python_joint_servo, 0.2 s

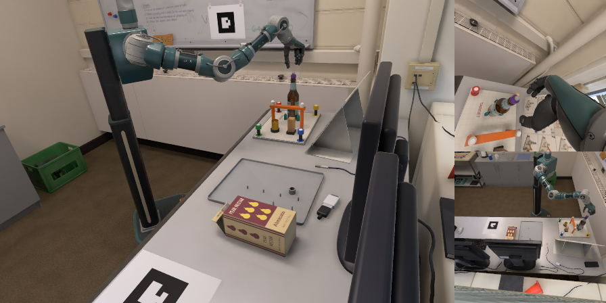R joints 67 14 -21 57 31 -81 -8, 762 -158 1052, 2 -3 -100, 95 31 1, 51, tips 15 13 124, 24 80 125, 7 79 125, -10 41 62, -22 40 57. Torso joints 725. Base. Camera 7 -1448 1420, 24 84 -49, 94 -33 -10
arm.servo_j([1.164, 0.239, -0.359, 0.987, 0.541, -1.412, -0.144])
arm.gripper.move(0.051)
arm.move_thumb(0.015, 0.013, 0.124)
arm.move_index(0.024, 0.080, 0.125)
arm.move_middle(0.007, 0.079, 0.125)
arm.move_ring(-0.010, 0.041, 0.062)
arm.move_little(-0.022, 0.040, 0.057)
torso.move(0.725)
base.move(0.000, 0.000, 0.000)

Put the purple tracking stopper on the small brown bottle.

arm.servo_j([1.072, 0.337, -0.316, 1.198, 0.551, -1.516, -0.079])
arm.move_thumb(0.015, 0.014, 0.124)
arm.move_index(0.024, 0.079, 0.125)
arm.move_ring(-0.010, 0.041, 0.064)
arm.move_little(-0.022, 0.040, 0.058)
